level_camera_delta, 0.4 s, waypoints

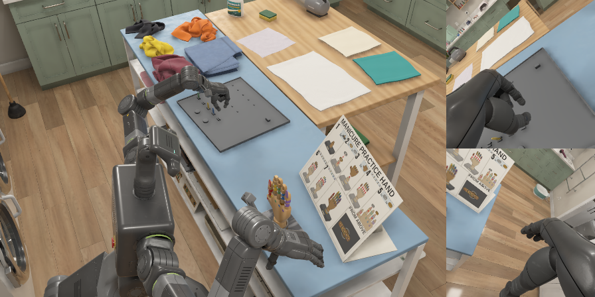R 120 974 633, 0 100 0, 97 0 24, 96, tips 15 -12 123, 21 106 124, 4 106 125, -13 107 122, -28 104 102. L -67 1149 1496, 8 100 4, -85 9 -52, 5, tips 15 -33 125, 16 -61 125, 7 -43 74, -10 -40 66, -22 -39 59. Base. Camera 1296, -4 68 73, 100 5 0

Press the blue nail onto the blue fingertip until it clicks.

R499500500t500500500 L455559622501501500499t500500500i500500500m500500500r500500500l500500500 B500500500
